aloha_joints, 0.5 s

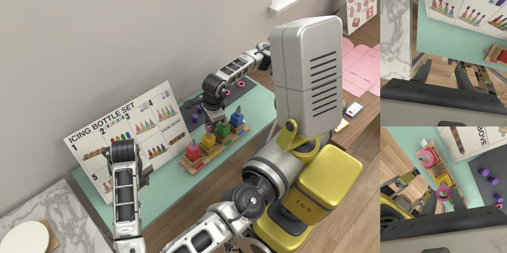R joints 96 13 -81 106 -82 98 -155, 341 16 168, 0 0 -100, 93 -36 0, 34. L joints 113 86 -93 121 102 -106 34, 320 370 193, 1 0 -100, -5 -100 0, 57. Torso joints 408. Base. Camera -37 497 947, 43 -43 -79, -70 -71 0
[1.973, 1.507, -1.618, 2.117, 1.774, -1.853, 0.590, 0.52, 1.668, 0.226, -1.419, 1.853, -1.429, 1.709, -2.705, 0.31, 0.408, 0.000, 0.000, 0.000]

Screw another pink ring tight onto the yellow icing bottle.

[1.973, 1.507, -1.618, 2.117, 1.773, -1.853, 0.590, 0.52, 1.602, 0.235, -1.480, 1.878, -1.511, 1.653, -2.701, 0.00, 0.408, 0.000, 0.000, 0.000]
